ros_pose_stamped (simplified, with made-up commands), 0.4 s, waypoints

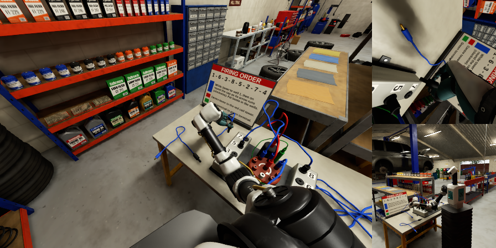R 406 -531 138, -48 -73 -49, 85 -26 -46, 7, tips 14 32 123, 16 62 125, 7 45 63, -10 42 56, -22 41 51. Base. Head -30 42. Camera 76 -46 652, 62 -37 -69, -50 -87 1
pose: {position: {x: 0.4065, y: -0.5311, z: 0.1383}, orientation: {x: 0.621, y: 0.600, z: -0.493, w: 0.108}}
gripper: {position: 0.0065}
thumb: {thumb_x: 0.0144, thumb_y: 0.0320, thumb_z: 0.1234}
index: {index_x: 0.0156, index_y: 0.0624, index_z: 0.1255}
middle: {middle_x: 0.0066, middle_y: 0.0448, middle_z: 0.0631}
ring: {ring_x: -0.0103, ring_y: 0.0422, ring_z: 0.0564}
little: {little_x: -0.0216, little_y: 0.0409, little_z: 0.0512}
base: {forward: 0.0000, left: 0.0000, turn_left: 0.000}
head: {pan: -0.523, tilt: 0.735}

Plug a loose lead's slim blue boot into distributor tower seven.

pose: {position: {x: 0.3621, y: -0.5641, z: 0.1573}, orientation: {x: 0.685, y: 0.411, z: -0.574, w: 0.181}}
gripper: {position: 0.0000}
thumb: {thumb_x: 0.0211, thumb_y: 0.0724, thumb_z: 0.1014}
index: {index_x: 0.0244, index_y: 0.0201, index_z: 0.1002}
middle: {middle_x: 0.0065, middle_y: 0.0448, middle_z: 0.0630}
ring: {ring_x: -0.0105, ring_y: 0.0424, ring_z: 0.0562}
little: {little_x: -0.0212, little_y: 0.0409, little_z: 0.0511}
base: {forward: 0.0002, left: 0.0001, turn_left: 0.000}
